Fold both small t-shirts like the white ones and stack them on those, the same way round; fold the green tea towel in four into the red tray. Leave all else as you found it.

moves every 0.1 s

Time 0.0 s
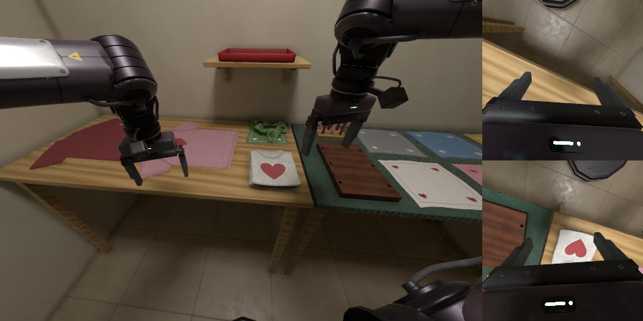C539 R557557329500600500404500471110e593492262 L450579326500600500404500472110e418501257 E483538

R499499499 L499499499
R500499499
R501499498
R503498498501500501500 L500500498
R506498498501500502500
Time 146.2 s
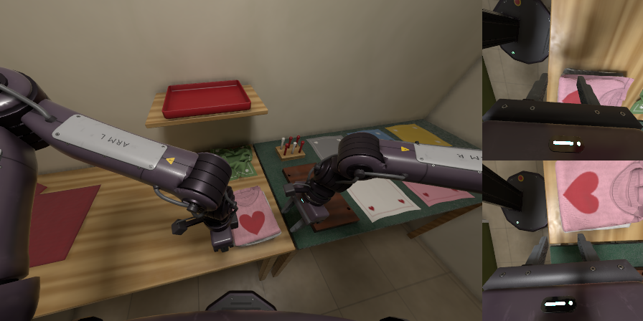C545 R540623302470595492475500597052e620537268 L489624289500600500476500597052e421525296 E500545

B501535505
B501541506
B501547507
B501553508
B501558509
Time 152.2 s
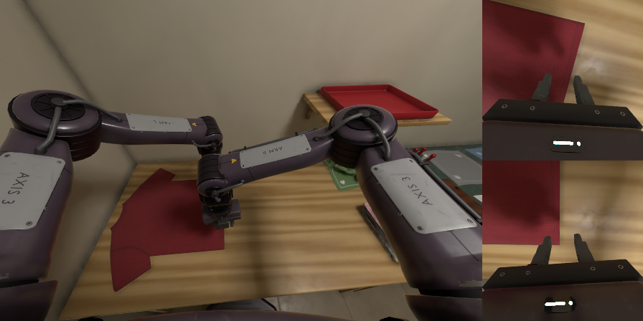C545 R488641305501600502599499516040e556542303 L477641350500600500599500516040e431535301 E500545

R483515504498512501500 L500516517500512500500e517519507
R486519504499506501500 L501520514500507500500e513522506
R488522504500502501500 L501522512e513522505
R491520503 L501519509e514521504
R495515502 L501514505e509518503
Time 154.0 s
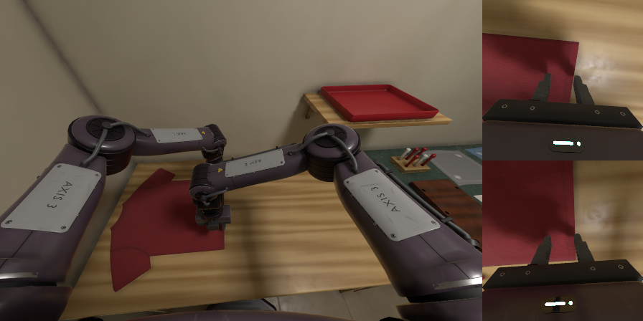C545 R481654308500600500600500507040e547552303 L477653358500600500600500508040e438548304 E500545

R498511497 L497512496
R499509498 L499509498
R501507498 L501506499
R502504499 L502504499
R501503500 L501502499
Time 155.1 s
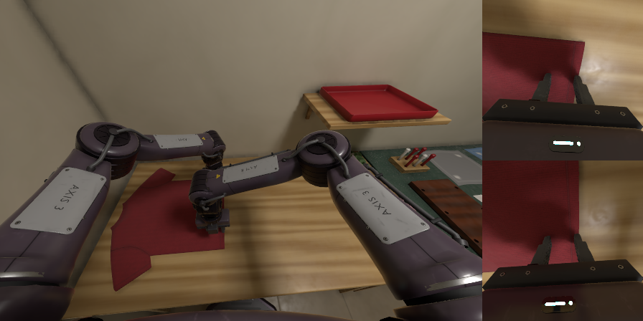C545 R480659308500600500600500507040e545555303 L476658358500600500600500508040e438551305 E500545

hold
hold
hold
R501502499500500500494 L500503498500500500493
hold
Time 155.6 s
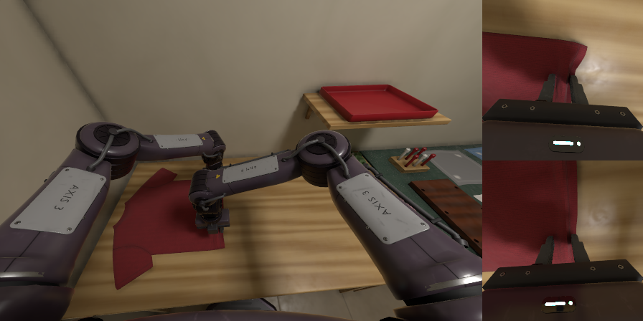C545 R480659308500600501600500507031e545555303 L476658358501600500600499508026e438551305 E500545

hold
hold
hold
hold
R501502499499500501493 L500503498500500501492
hold
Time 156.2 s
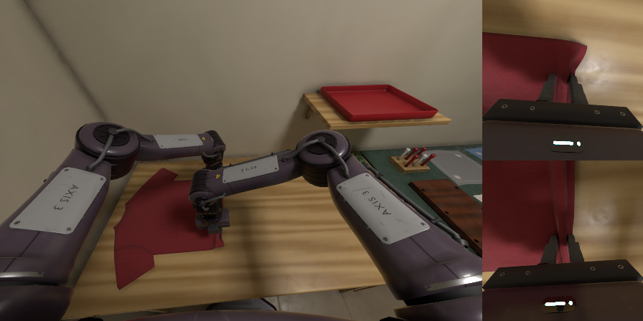C545 R480658308500600500600500507018e545555303 L477658358500600501600500508025e438551305 E500545

R501502499500500500500
hold
L499503498499500500500
hold
R501502499500500500492 L499503498500500500493
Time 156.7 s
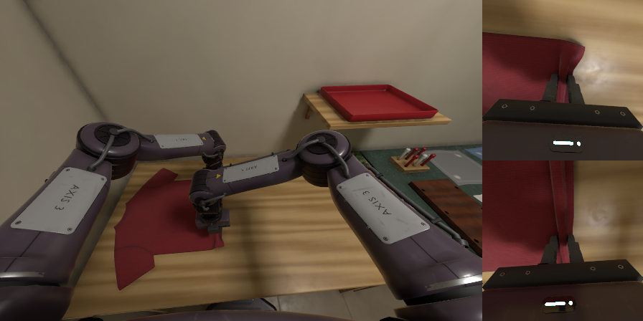C545 R480658308500600500600500507018e545555303 L477658358501600500600499507017e438551305 E500545

hold
hold
hold
hold
hold
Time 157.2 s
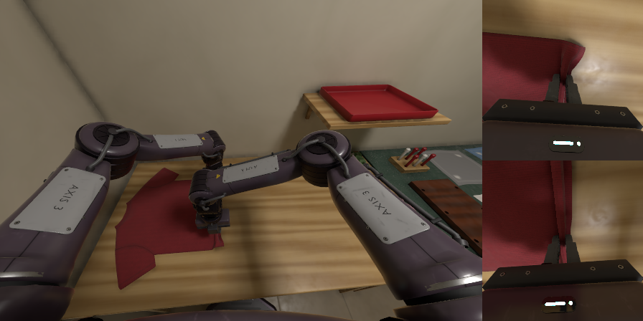C545 R480658308500600500600500508011e545555303 L476658358501600501600499507011e438551305 E500545

R500502499500500500495 L499502498500500501494
R500502499500500500495 L499502498500500501494
R501502499 L500503498499500500495
hold
hold
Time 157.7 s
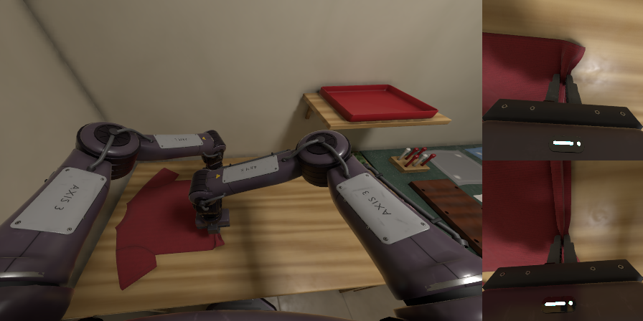C545 R480658308500600500600500508004e545555303 L477658358501600500600499507005e438551305 E500545

hold
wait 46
R504498499 L502498498
R507494498 L505495497
R512494496 L512494496
R517496494 L517495494
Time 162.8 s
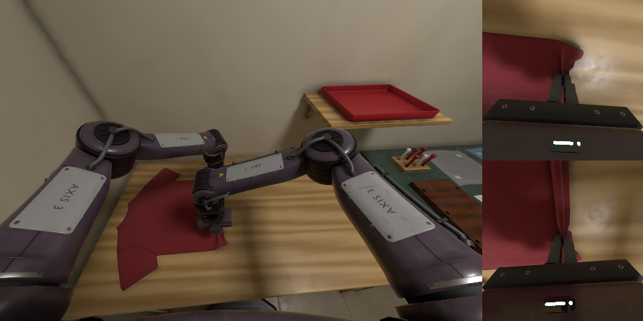C545 R483657307500600500600500508004e548554303 L479657357501600500600499507004e440550304 E500545

R520498493 L520497492
R522499492 L521498492
R522499491 L522499492
R522499491 L523499491
R523499491 L522499490
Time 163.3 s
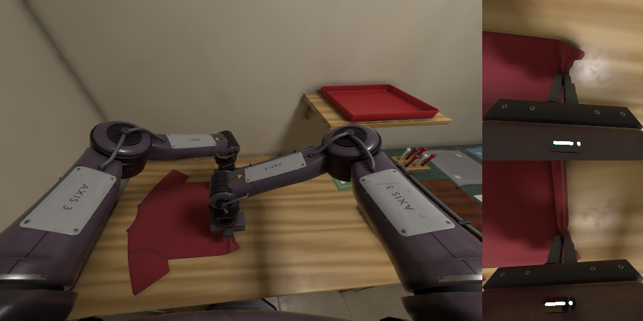C545 R493656303500600500600500508004e559552304 L489656353500600500600500507004e445551305 E500545

R522500491 L521499490
R521500491 L521500491
R521500491 L521500491
R521500491e518497499 L520499491
R520500491e517495497 L520499491
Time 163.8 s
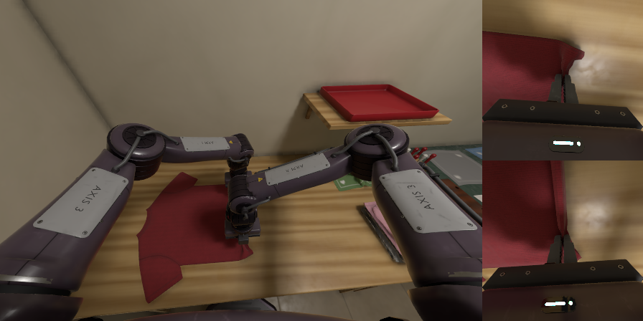C545 R506656298500600500600500508004e569551303 L502656348500600500600500507004e452552304 E500545

R520499491 L520499490
R520500491 L519499490
R518500492 L517499492
R514499493 L514500493
R510499495 L510500495
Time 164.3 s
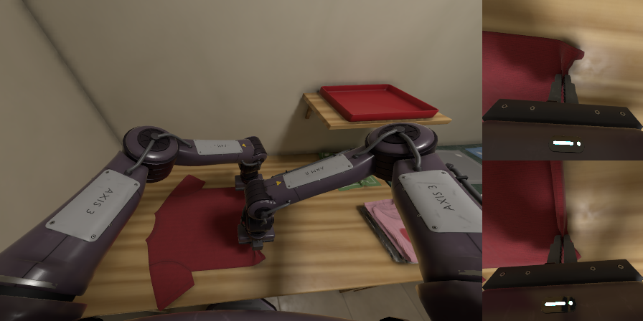C545 R515656294500600500600500507004e578550302 L512656344500600500600500507004e458553304 E500545

R507500496 L507500495
R504500497 L503499497
hold
hold
hold
hold
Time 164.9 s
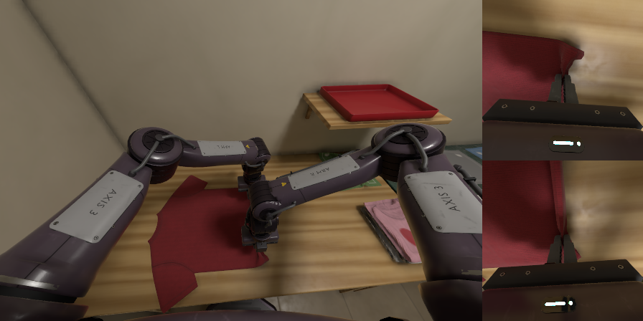C545 R518656293500600500600500508004e580550301 L514656343500600500600500507004e460553303 E500545

hold
R498500499 L498500499
hold
hold
hold
B501496500
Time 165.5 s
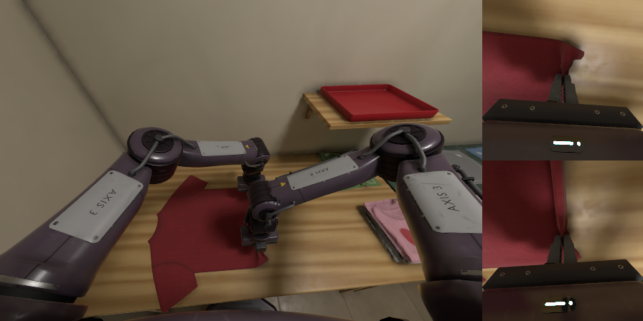C545 R517656293500600500600500508004e580550301 L514656343500600500600500507004e460553303 E500545

B504485500
B508470501
B511459501
B512455500
B511459499
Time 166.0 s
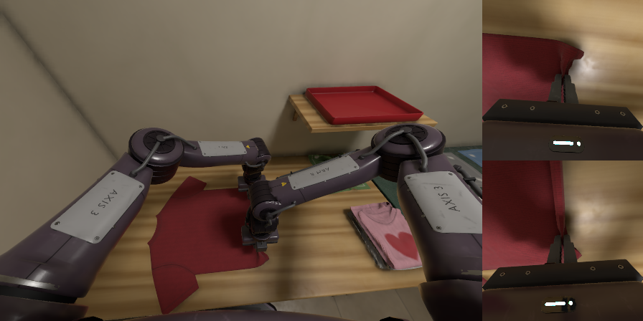C545 R517657294500600500600500507004e577550300 L514657343500600499600500507004e457554302 E500545

B508469500
B504485501
hold
hold
hold
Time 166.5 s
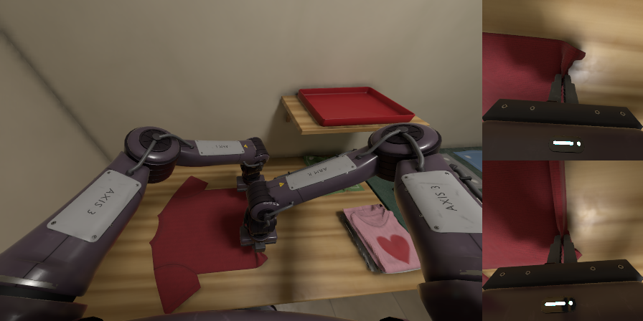C545 R517656293500600500600500508004e580550301 L514656344501600500600499507004e460553304 E500545

hold
hold
hold
hold
hold
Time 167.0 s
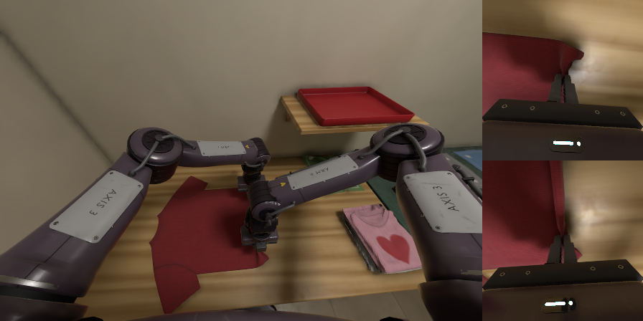C545 R517656293500600500600500508004e580550301 L514656343500600500600500507004e460553303 E500545

hold
hold
hold
R500503499 L499502499
R499506499 L498505499
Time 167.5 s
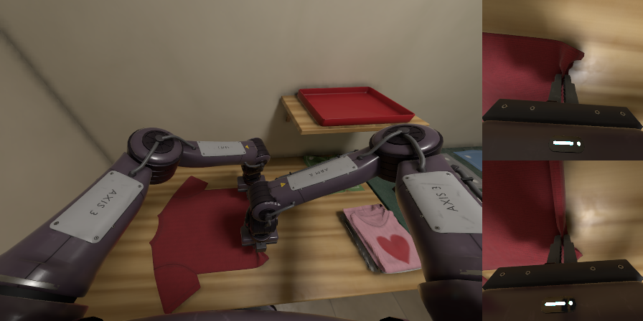C545 R517657294500600500600500508004e580550301 L514657344500600500600500507004e460554303 E500545

R499505499 L499506499
R499503499500501500508 L499504499501500500508
R499502499
hold
hold
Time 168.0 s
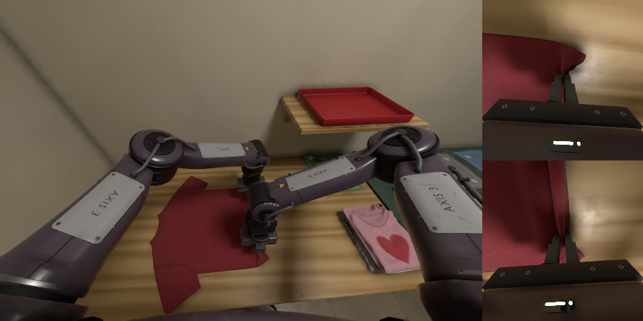C545 R517658294500600501600500507012e579551302 L514658344500600500600500507005e460555304 E500545

hold
hold
R500502499499500500505 L500501499500500500505
R501502499
R503501499500500500506 L501501499500500500506
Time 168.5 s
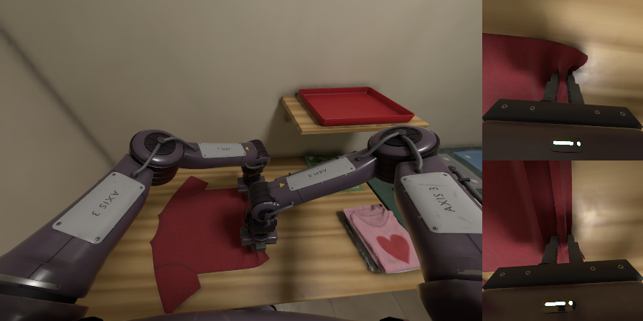C545 R517658294500600500600500507022e580551302 L514658344500600500600500507022e460555304 E500545

R504502499 L503501499
R504502499500500500507 L503501498500500500507
R504501499 L503501498
R504502499500500499506 L503501499499500500506
R504502499 L503501499
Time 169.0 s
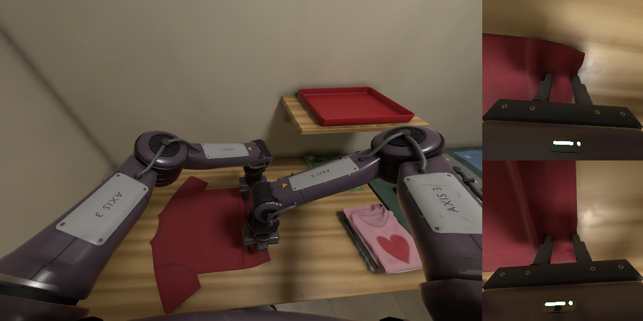C545 R519658294500600500600500507035e581551301 L515658344500600500600500508035e462555303 E500545

R504501499500500500507 L502501498500500500507
R504501499 L503501498
R504502499 L503501498
R504502499 L503501498
R504501499 L502501499
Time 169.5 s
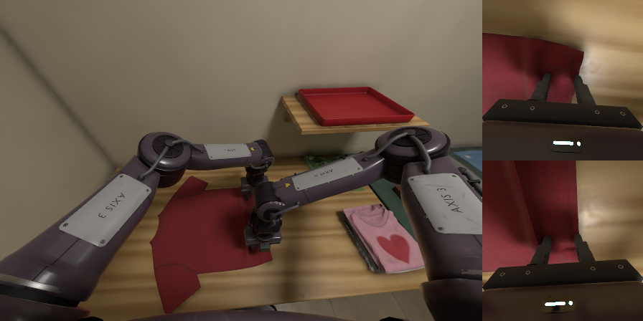C545 R520658294500600500600500507042e583551300 L517658344500600500600500507042e464556303 E500545

hold
L500500498
R501496499 L500495498
R500489499 L499489498
R497481499 L497481498
